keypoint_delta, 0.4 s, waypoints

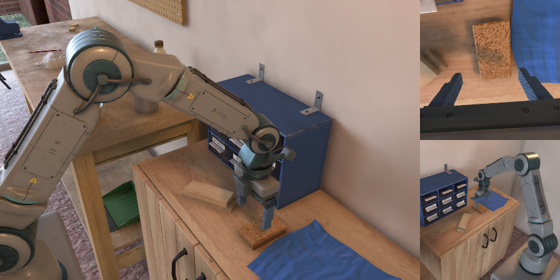R 98 635 667, 1 100 0, 51 0 -86, 88. Camera 716, -1 54 84, 100 1 0

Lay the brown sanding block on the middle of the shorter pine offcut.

R509501490497500498503500502
